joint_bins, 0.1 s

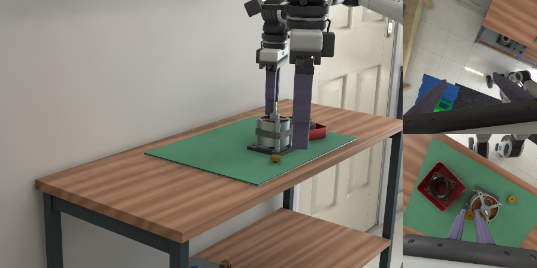R joints 112 46 -114 100 -77 80 61, 470 -239 905, 0 0 -100, 20 98 0, 25. L joints -17 120 23 94 119 -92 15, 408 447 1045, 0 0 -100, 0 -100 0, 128. Torso joints 310. Base. Camera 432 1514 1343, 12 -95 -28, -99 -13 2

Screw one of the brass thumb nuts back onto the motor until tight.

131 127 124 128 130 126 169 0 128 128 128 128 128 128 128 255 127 128 128 128
